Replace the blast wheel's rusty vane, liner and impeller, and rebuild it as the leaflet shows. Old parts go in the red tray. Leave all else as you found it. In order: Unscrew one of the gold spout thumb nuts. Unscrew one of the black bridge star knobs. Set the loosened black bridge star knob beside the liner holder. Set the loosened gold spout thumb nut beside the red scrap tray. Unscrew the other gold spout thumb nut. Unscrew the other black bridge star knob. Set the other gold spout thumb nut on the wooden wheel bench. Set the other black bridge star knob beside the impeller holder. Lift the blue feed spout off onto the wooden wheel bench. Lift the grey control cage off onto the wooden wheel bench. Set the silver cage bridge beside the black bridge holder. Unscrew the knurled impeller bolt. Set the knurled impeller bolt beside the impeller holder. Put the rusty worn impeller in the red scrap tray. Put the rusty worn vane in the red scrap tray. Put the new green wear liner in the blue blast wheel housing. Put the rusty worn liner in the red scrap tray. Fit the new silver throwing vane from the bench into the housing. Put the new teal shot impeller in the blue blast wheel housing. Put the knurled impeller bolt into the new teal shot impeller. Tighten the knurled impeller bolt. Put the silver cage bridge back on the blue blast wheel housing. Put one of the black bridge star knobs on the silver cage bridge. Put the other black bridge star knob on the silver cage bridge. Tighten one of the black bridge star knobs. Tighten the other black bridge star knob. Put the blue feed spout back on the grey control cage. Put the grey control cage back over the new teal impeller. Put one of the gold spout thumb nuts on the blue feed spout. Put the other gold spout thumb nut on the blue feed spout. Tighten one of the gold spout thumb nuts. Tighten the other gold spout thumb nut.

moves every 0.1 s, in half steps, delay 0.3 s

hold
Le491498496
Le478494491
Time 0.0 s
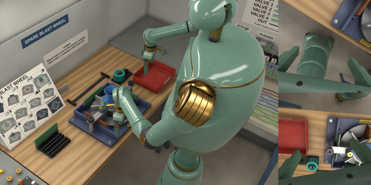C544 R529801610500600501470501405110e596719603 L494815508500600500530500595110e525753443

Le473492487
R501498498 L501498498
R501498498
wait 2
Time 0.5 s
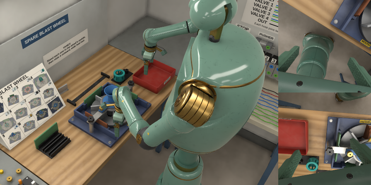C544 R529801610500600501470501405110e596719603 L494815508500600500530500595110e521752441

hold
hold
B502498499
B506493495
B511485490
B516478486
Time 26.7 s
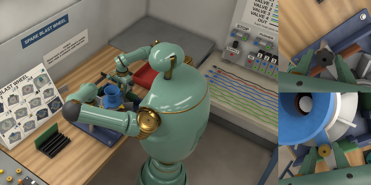C544 R491837599500600501435500576035e538801650 L451840540499600501497499600049e444753475

R500498500501624498500 L502500501502622501500
R503498499500622500500e502470507 L503498499500622500500
R503500499500622500500 L502500501499622502500
R502500501501622498500 L500500500499624502500
R500498500501622498500 L500500500500624500500
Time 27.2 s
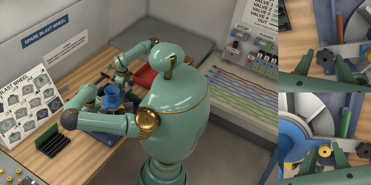C544 R491837598501600500540500592035e538791653 L451840540500600501588499547049e442762471

R501498498501622498500 L501500498500622500500
R501498498501622498500e501472503 L501500498502622501500
R500500500501624498500 L500498500501622503500
R500500500501624498500 L500500500501622503500
R500498500501624498500 L502500501499624502500
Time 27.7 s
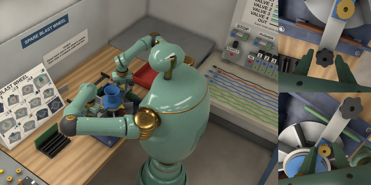C544 R492837598501600499600499505035e538782654 L451840540501600500581500441049e441770470

R501498498500622500500 L503500499500624500500
R500498500500622500500 L501500498500622500500
R502498501501622498500 L501500498502622501500
R502498501501624498500e496472494 L500498500502622501500
R501500498501624498500 L500500500501624503500
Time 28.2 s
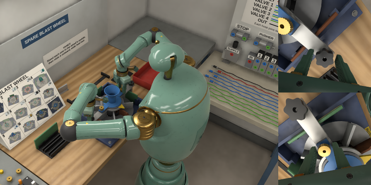C544 R491837598499600499548499412035e538774654 L452840541501600500482500402049e441777469

R500500500501622498500 L500500500499624502500
R500498500501622498500 L502500501500622500500
R502498501500614500500 L502498501500614500500
R503500499500572500500 L500500500500572500500
R503500499500528500500 L500500500500528500500
